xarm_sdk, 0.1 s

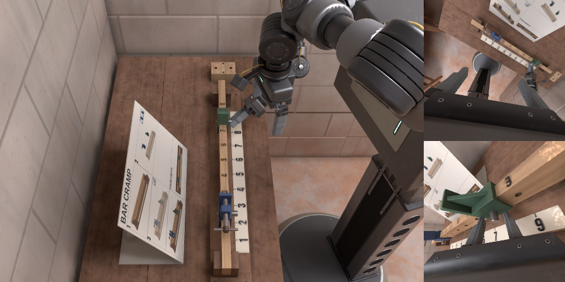R 332 -384 75, 83 14 -55, -24 -79 -57, 40. L 382 -61 511, 0 0 -100, 0 -100 0, 110. Base. Camera 695 511 1251, -18 -57 -80, -95 30 1
right.set_servo_cartesian([332.1, -384.1, 75.2, -134.0, -38.2, -49.5])
right.set_gripper_position(312)
left.set_servo_cartesian([382.4, -61.4, 510.8, -180.0, 0.0, 0.0])
left.set_gripper_position(850)
base.move(0.0, 0.0, 0.0)

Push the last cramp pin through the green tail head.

right.set_servo_cartesian([329.1, -384.9, 77.0, -134.0, -38.2, -49.5])
left.set_servo_cartesian([382.2, -61.1, 510.9, -180.0, 0.0, 0.0])
base.move(0.2, 0.0, 0.0)
